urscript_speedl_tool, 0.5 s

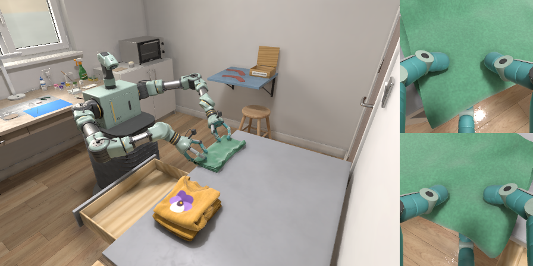R -1 683 953, 80 59 -7, -37 40 -84, 43, tips 0 -30 146, 25 14 146, -26 15 146. L 111 683 1109, 34 59 -73, -66 -41 -63, 43, tips 0 30 146, 25 -14 146, -25 -15 146. Base. Camera 1483, -1 50 87, 100 2 0

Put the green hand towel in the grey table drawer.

speedl(in_tool([0.000, -0.001, -0.001, 0.00, 0.00, 0.00]), a=5) # right
rq_move(255) # right
set_thumb([0.000, 0.052, -0.021]) # right
set_index([-0.055, -0.032, -0.032]) # right
set_middle([0.054, -0.031, -0.032]) # right
speedl(in_tool([0.003, 0.001, -0.001, 0.00, 0.00, 0.00]), a=5) # left
rq_move(218) # left
set_thumb([0.000, -0.013, -0.001]) # left
set_index([-0.008, 0.005, 0.000]) # left
set_middle([0.009, 0.005, 0.000]) # left
set_base([0.000, 0.000, 0.000])
